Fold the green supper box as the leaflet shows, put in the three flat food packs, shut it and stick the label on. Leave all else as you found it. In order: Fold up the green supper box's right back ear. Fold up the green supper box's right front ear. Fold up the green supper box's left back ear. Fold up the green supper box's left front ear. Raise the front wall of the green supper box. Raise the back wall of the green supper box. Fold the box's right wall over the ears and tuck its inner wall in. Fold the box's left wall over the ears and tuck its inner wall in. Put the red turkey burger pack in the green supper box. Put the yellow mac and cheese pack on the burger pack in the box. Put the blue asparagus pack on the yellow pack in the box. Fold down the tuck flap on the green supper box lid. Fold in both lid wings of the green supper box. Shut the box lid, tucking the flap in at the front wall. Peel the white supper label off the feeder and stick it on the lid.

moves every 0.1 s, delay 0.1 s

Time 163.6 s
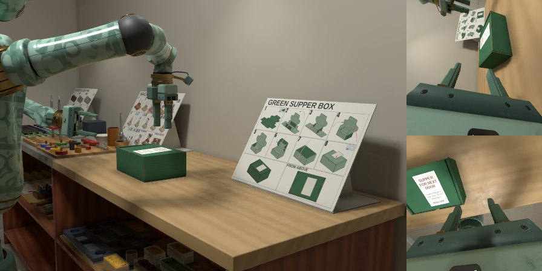C507 R467533574500600500556500417060e457470502 L399539640595514473487599503060e284500670

hold
hold
hold
hold
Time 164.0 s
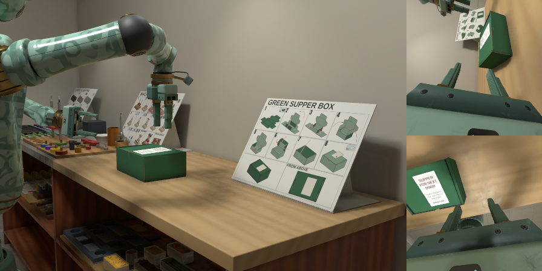C507 R467533574500600500556500417060e457470502 L399539640595514473487599504060e284500670

done
